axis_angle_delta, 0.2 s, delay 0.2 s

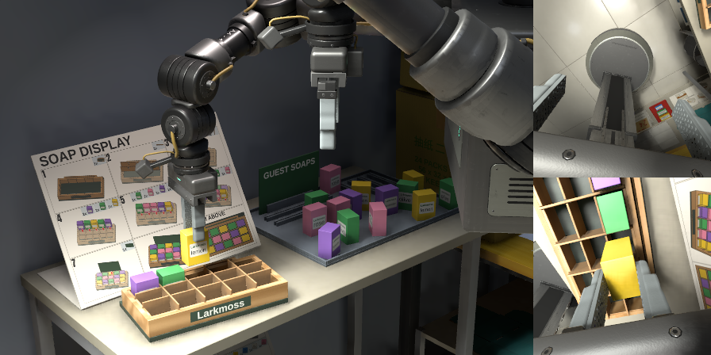R 571 -199 142, 0 0 -100, 58 -81 0, 29. L 313 51 428, 0 0 -100, 0 -100 0, 110. Base. Camera 259 1253 821, 11 -92 -36, -99 -11 -2

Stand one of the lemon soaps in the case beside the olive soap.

right position: 0.0 -0.2 -3.1; rotation: -0.39 0.61 -0.68 0.7; gripper: 2.5
left position: 0.0 0.0 0.0
base: 0.0 0.0 0.0
